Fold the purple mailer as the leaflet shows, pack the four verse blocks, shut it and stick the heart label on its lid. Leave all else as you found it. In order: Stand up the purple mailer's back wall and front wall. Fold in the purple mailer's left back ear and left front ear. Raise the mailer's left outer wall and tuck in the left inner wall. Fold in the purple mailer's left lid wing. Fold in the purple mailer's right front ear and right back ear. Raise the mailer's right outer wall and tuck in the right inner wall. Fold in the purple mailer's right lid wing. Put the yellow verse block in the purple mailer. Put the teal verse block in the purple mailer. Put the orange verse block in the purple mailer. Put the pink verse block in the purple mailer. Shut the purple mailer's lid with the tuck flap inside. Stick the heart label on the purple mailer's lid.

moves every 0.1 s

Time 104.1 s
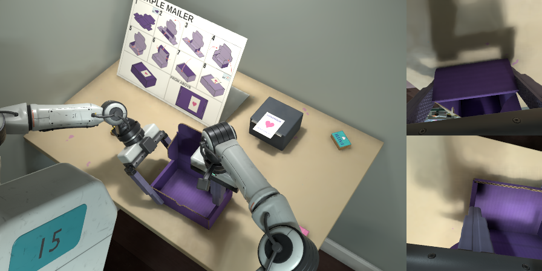C552 R503754398500600501417500555000e531679328 L474765417555575464555500583120e370695415

hold
hold
R501504499
R502493498499502502510
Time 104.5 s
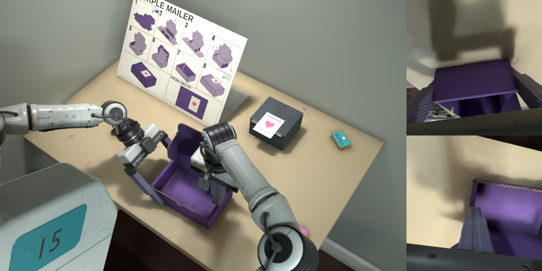C552 R504754397500600500417500555000e531679328 L474765417555575464555500583120e369695415

R505489497501513508508
R509488496503525514512e523499477
R511491495504531517500e528501471
R511491496504531518518e528504469
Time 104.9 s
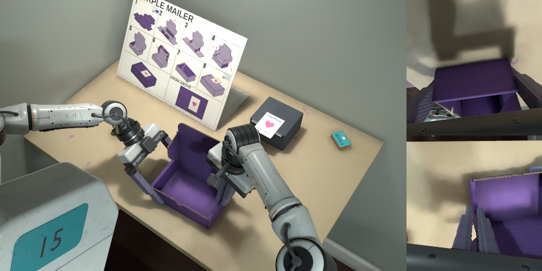C552 R507749396483598506440485578006e539679319 L474765417555575463555500583120e369695415

R512491496503530518500
R513492498502530518513
R514494500499529520500
R515497502497528521506
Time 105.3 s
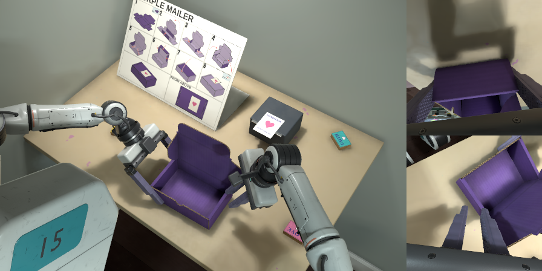C552 R513746395462590521487472595025e550683306 L474765417555575463555500583120e369695415

R517499505495526522500
R517499506494525524509e512518488
R518500508493525524500e510518489
R519501510494523523500e509519492
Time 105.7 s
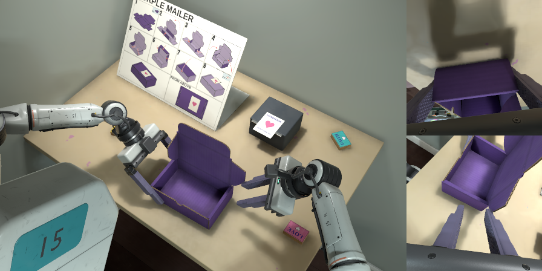C552 R520745397443576533534485593040e555691300 L474765417555575464555500583120e369695415

R519500517495519519500
R516500524496514513500
R504500531498508507500
R494500531
